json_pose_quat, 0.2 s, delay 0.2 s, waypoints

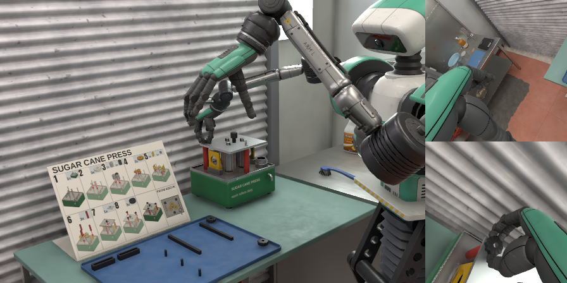R 385 -719 227, 0 1 -100, 51 -86 -1, 24, tips 12 30 124, 24 69 125, 7 69 125, -10 41 58, -21 40 52. L 503 208 527, 0 0 -100, -100 0 0, 96, tips 15 12 123, 21 -106 124, 4 -106 125, -13 -107 122, -28 -104 102. Base. Camera 689 1153 739, -17 -95 -26, -98 18 -4
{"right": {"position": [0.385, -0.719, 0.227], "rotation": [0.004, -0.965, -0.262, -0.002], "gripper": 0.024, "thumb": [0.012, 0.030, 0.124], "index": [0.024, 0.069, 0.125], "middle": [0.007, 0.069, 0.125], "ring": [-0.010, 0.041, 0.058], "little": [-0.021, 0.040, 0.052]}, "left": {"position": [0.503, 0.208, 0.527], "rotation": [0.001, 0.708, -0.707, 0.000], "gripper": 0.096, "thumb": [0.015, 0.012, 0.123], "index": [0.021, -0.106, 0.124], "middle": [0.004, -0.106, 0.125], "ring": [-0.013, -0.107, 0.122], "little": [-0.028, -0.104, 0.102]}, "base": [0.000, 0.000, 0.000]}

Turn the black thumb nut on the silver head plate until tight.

{"right": {"position": [0.384, -0.721, 0.225], "rotation": [0.000, -0.987, -0.160, 0.000], "gripper": 0.027, "thumb": [0.012, 0.027, 0.124], "index": [0.024, 0.070, 0.125], "middle": [0.007, 0.071, 0.125], "ring": [-0.010, 0.040, 0.059], "little": [-0.021, 0.040, 0.053]}, "left": {"position": [0.504, 0.207, 0.526], "rotation": [0.000, 0.707, -0.707, 0.000]}}
